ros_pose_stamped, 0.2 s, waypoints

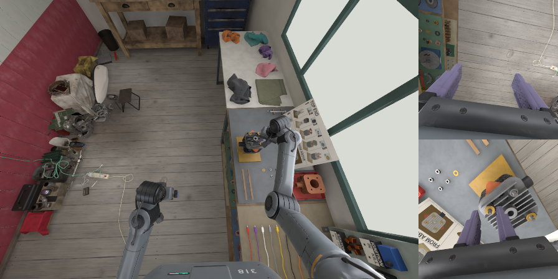R 532 -333 243, 0 0 -100, 47 88 0, 31. L 251 200 289, 0 0 -100, 0 100 0, 94. Base. Head -2 66. Camera 219 -2 1008, 40 -1 -92, -3 -100 0
right_pose: {position: {x: 0.5316, y: -0.3327, z: 0.2430}, orientation: {x: 0.244, y: 0.970, z: 0.000, w: 0.002}}
right_gripper: {position: 0.0313}
left_pose: {position: {x: 0.2510, y: 0.2004, z: 0.2885}, orientation: {x: 0.000, y: 1.000, z: 0.000, w: 0.000}}
left_gripper: {position: 0.0940}
base: {forward: 0.0000, left: 0.0000, turn_left: 0.000}
head: {pan: -0.027, tilt: 1.156}

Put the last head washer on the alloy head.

right_pose: {position: {x: 0.5005, y: -0.3474, z: 0.2535}, orientation: {x: 0.228, y: 0.974, z: 0.000, w: 0.002}}
left_pose: {position: {x: 0.2506, y: 0.2003, z: 0.2884}, orientation: {x: 0.000, y: 1.000, z: 0.000, w: 0.000}}
base: {forward: 0.0002, left: 0.0000, turn_left: 0.000}
